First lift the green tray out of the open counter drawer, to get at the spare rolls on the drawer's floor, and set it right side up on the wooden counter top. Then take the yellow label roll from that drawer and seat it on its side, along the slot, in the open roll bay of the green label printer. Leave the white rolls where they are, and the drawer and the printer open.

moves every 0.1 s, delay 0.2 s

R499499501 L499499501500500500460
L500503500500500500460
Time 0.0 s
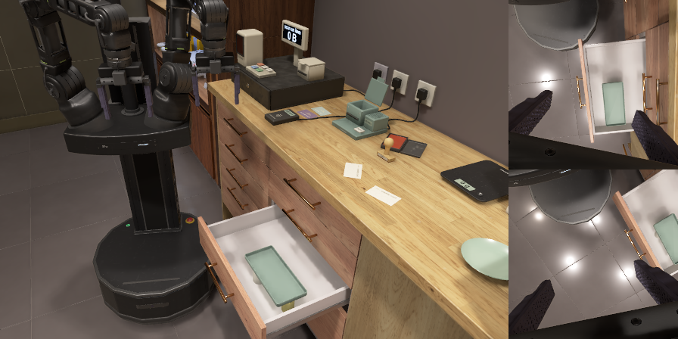C532 R409620514500600500599500512110e341546563 L471620537500600500599500512110e437544614

L501509497500499500460
L504520493500498500500
R499500500 L507531489500498500460
L510540486500497500460
L511546484499497499460
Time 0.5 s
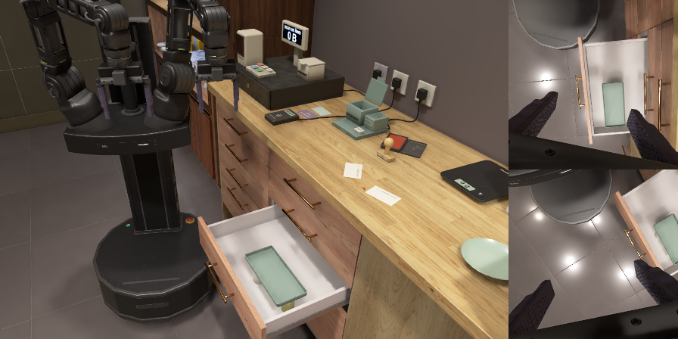C532 R409620514500600500599500512110e341546563 L473627535500600501599500514092e439544612

L511548484499497499460
L511548484499496500461
L511548483499496500500
L512548483499496499500
L512547483499496499500
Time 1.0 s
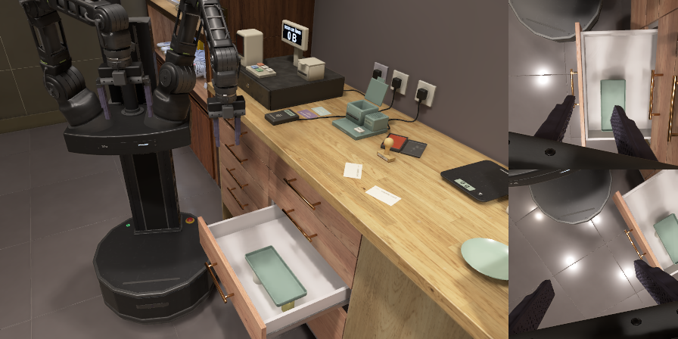C532 R409620513500600500599500512110e341546563 L480653526499600501598501520047e454546598

L511547483499497499500
L511548483499497499500
L511548483499496499500
L512547483499496499500
L512547483499497499500e524533471
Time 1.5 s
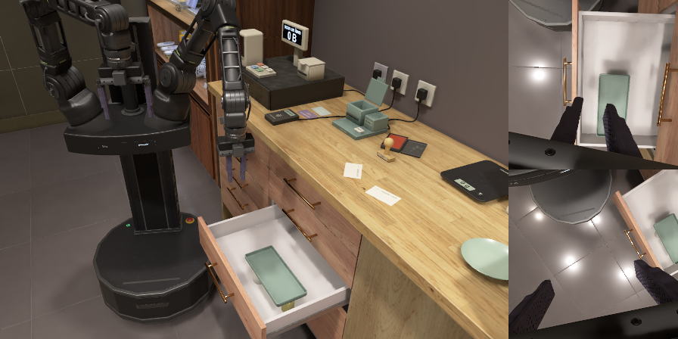C532 R409620513500600500599500512110e341546563 L486681516499600501596501527030e472557581

L512547483499497499500e522535472
L512548483499496499500e517536472
L512548483499496499500
L512547483499496499500
L512547483499496499500
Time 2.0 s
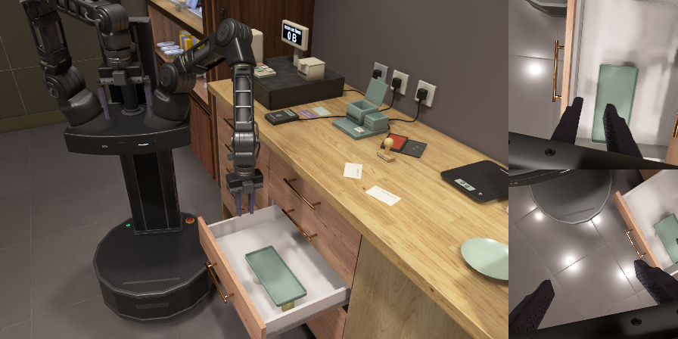C532 R409620513500600500599500512110e341546563 L493708507499600501594500533030e484575564

L512548482499497499500
L513548482499497499500
L513547483499497499500
L512545484499497499500
L511541485499496499500
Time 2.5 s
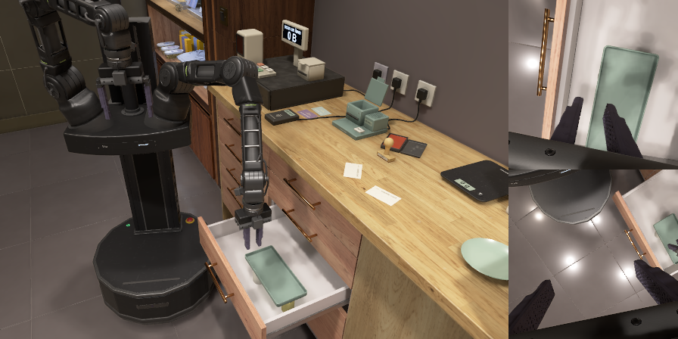C532 R409620513500600500599500512110e341546563 L499733498499600500592501539030e489600551

L509532488
L506520492499498499500
L503509496
L501502499
hold
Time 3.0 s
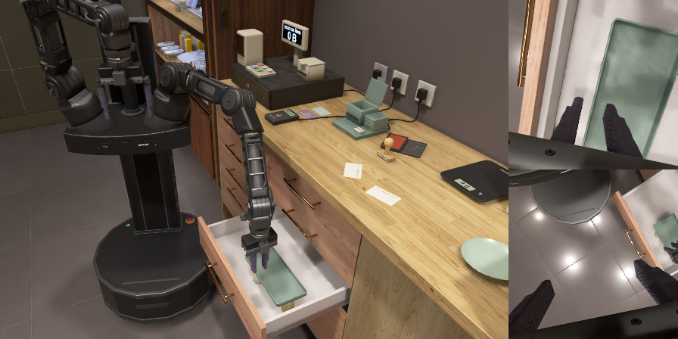C532 R409620513500600500599500512110e341546563 L504754490499600500590500544030e487622545

L500499500
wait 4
L499497501
hold
hold
L499500500
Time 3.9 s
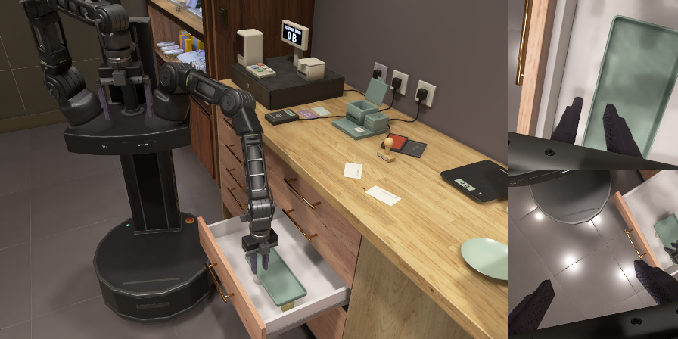C532 R409620513500600500599500512110e341546563 L505754490500600500590500544030e487623545

L499505500
L499511500501500500485
L500520500
L500525500e495529501
L499521501e496524502
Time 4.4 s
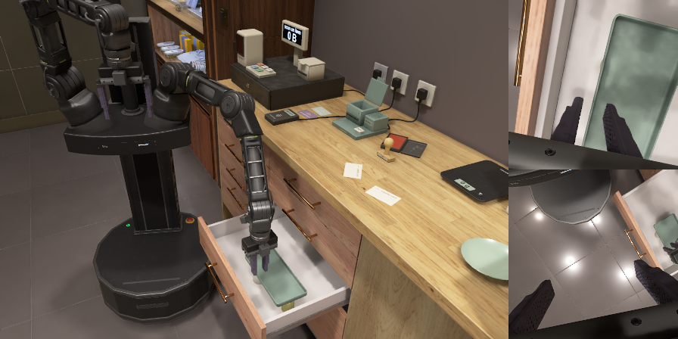C532 R409620513500600500599500512110e341546563 L505757490500600500590500544030e486626544

L500514501
L499506500
hold
hold
L500499500500501499485
